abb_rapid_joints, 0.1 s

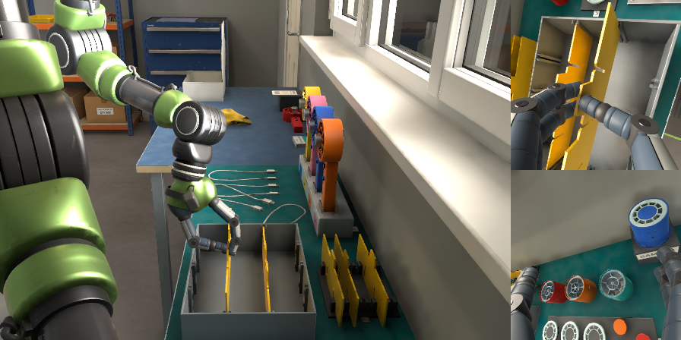R joints 58 10 60 73 -109 19, 469 -439 199, 77 31 -55, 6 -90 -43, 126, tips 0 -75 146, 12 74 147, -12 74 147. L joints -37 -23 102 23 -81 31, 291 15 124, 44 -28 -85, -90 -14 -42, 0, tips 0 -9 136, 12 -21 145, -12 -21 145. Torso joints 813. Base. Camera 335 -695 592, 2 92 -40, 100 -2 1
T_ROB_R: MoveAbsJ [58.1,10.5,59.8,73.1,-109.3,18.9], vmax, fine, tool0;
T_ROB_R: g_MoveTo 126.1;
T_ROB_R: Set_thumb [0.0,-74.9,145.6];
T_ROB_R: Set_index [11.5,73.7,146.7];
T_ROB_R: Set_middle [-11.5,73.7,146.7];
T_ROB_L: MoveAbsJ [-37.2,-22.6,102.0,23.2,-80.6,31.0], vmax, fine, tool0;
T_ROB_L: g_MoveTo 0.0;
T_ROB_L: Set_thumb [0.0,-8.6,136.4];
T_ROB_L: Set_index [11.5,-20.6,145.2];
T_ROB_L: Set_middle [-11.5,-20.9,144.9];
Set_torso [813.0];
Set_base [0.0,0.0,0.0];

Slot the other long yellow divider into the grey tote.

T_ROB_R: Set_index [11.5,73.6,146.8];
T_ROB_R: Set_middle [-11.5,73.6,146.8];
T_ROB_L: MoveAbsJ [-37.1,-21.3,96.0,23.6,-76.3,28.9], vmax, fine, tool0;
T_ROB_L: Set_thumb [0.0,-18.8,129.7];
T_ROB_L: Set_index [11.5,-5.3,139.0];
T_ROB_L: Set_middle [-11.5,-6.6,139.6];
Set_base [0.0,0.1,0.0];
